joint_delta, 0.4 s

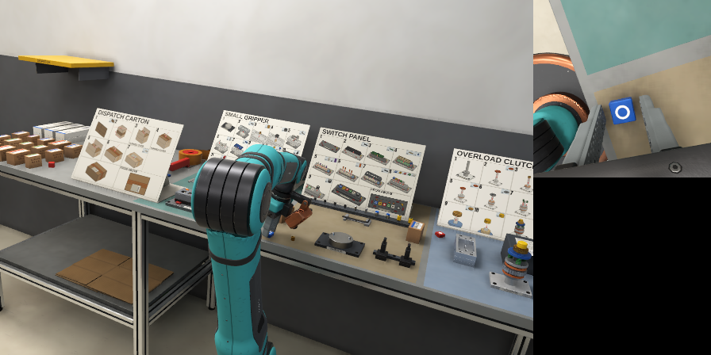R joints -14 -26 132 12 72 101, 369 124 24, 0 21 -98, 100 -1 0, 38. Base. Camera -716 -399 601, 85 43 -32, 48 -87 9

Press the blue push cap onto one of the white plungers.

R499498503499494500462 B500500500
